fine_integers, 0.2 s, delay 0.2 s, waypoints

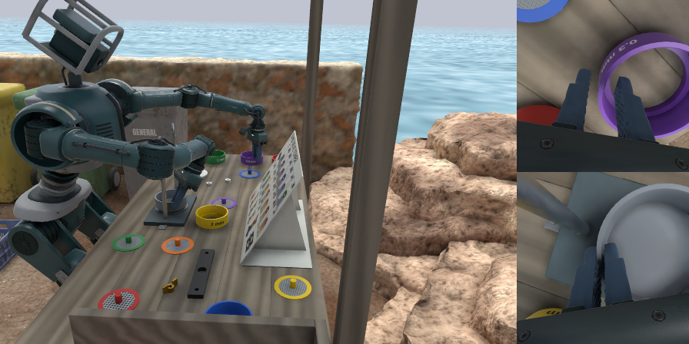R 326 -47 51, -43 -25 -87, -51 86 0, 6. L 564 470 39, -1 0 -100, -51 86 0, 25. Base. Camera 645 -1167 613, -4 93 -37, 100 5 2
32580,-4712,5140,6983,-25437,1780,581,56430,47049,3940,8250,-30253,-9,2457,0,0,0

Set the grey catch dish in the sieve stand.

32580,-4713,4439,6962,-25447,1749,64,56441,47082,3032,8106,-30308,12,2457,61,44,-2
